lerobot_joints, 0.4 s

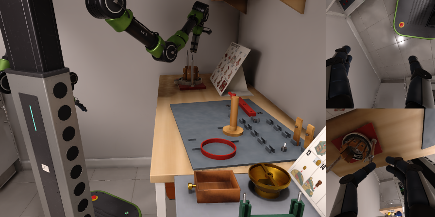R joints 15 48 82 27 -99 162, 701 -316 1137, -9 15 -98, -94 -33 3, 22, tips 0 -20 145, 12 19 147, -12 19 147. L joints 0 -43 129 0 -108 0, 191 220 796, 30 0 -95, -95 0 -30, 126, tips 0 75 145, 12 -74 147, -12 -74 147. Torso joints 651. Base. Camera -684 -927 1339, 80 49 -36, 51 -86 -4
{"right_j1.pos": 14.9, "right_j2.pos": 48.0, "right_j3.pos": 81.8, "right_j4.pos": 27.5, "right_j5.pos": -99.2, "right_j6.pos": 161.6, "right_grip.pos": 17, "right_thumb_x.pos": 0.0, "right_thumb_y.pos": -19.5, "right_thumb_z.pos": 145.1, "right_index_x.pos": 11.5, "right_index_y.pos": 19.4, "right_index_z.pos": 146.5, "right_middle_x.pos": -11.5, "right_middle_y.pos": 19.2, "right_middle_z.pos": 146.7, "left_j1.pos": -0.5, "left_j2.pos": -43.1, "left_j3.pos": 128.9, "left_j4.pos": 0.0, "left_j5.pos": -108.4, "left_j6.pos": 0.3, "left_grip.pos": 100, "left_thumb_x.pos": 0.0, "left_thumb_y.pos": 75.1, "left_thumb_z.pos": 145.4, "left_index_x.pos": 11.5, "left_index_y.pos": -74.0, "left_index_z.pos": 146.6, "left_middle_x.pos": -11.5, "left_middle_y.pos": -74.0, "left_middle_z.pos": 146.6, "t1.pos": 650.8, "forward.pos": 0.0, "left.pos": 0.0, "turn_left.pos": 0.0}

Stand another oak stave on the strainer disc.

{"right_j1.pos": 28.5, "right_j2.pos": 38.6, "right_j3.pos": 96.4, "right_j4.pos": 28.0, "right_j5.pos": -104.1, "right_j6.pos": 164.1, "right_grip.pos": 18, "right_thumb_x.pos": 0.0, "right_thumb_y.pos": -20.0, "right_thumb_z.pos": 145.1, "right_index_x.pos": 11.5, "right_index_y.pos": 19.8, "right_index_z.pos": 146.3, "right_middle_x.pos": -11.5, "right_middle_y.pos": 19.8, "right_middle_z.pos": 145.9, "left_j1.pos": -0.3, "left_j2.pos": -43.0, "left_j3.pos": 128.9, "left_j4.pos": -0.1, "left_j5.pos": -108.5, "left_j6.pos": 0.2, "left_grip.pos": 100, "left_thumb_x.pos": 0.0, "left_thumb_y.pos": 75.2, "left_thumb_z.pos": 145.4, "left_index_x.pos": 11.5, "left_index_y.pos": -74.1, "left_index_z.pos": 146.5, "left_middle_x.pos": -11.5, "left_middle_y.pos": -74.1, "left_middle_z.pos": 146.5, "t1.pos": 650.9, "forward.pos": -0.2, "left.pos": 0.0, "turn_left.pos": 0.0}
